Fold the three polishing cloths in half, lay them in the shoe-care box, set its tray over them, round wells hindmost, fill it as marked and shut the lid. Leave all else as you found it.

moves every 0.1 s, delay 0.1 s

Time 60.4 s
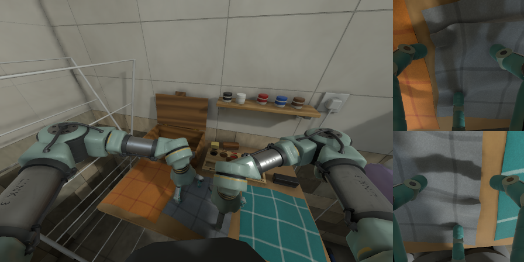C534 R526626313507599515560508420103t500446646i547527647m439535646e589559320 L490626334507599515599491511098t500554647i547473647m445469647e418552315 E497533

R503489508502500499500m505498500 L502490503m502501500
R505491512m514492502 L504492506m508504501
R507493517m515492502 L505494508m509505501
R509494519m511494501 L505496508m507503500
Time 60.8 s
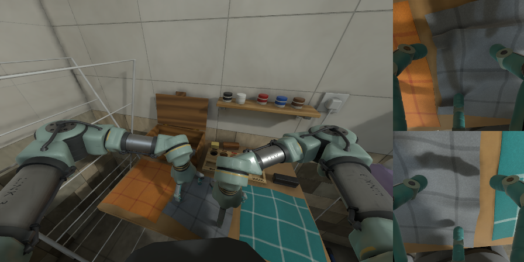C534 R528623317507598516560509420096t500446646i547527647m448530646e592556319 L491624336507598516599491511094t500553647i547473647m449471647e419551316 E497533

R508496517 L504497507
R506498514 L504499506
R503504509 L503503505
R502508506 L502507503
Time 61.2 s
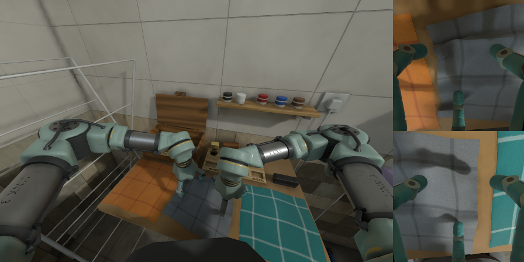C534 R530623322507598516560509420092t500446646i547527647m453527647e594555318 L493623339507598516599491511092t500554647i547473647m453473647e421550316 E497533

R501511503 L501509502
R500509502 L500508501
R500506500
hold
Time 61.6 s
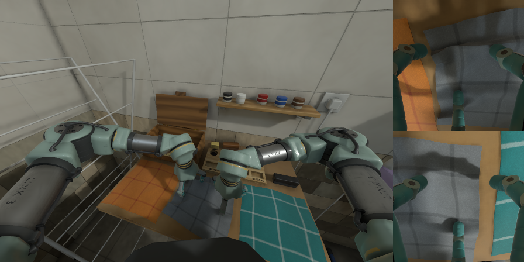C534 R531627323507598516560509420092t500446646i547527647m453527646e595558317 L493627340507598516599491511092t500554647i547473647m453473647e422553316 E497533

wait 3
L500500499
hold
Lm500501500
R500501500 L500501499
Rm500500501
hold
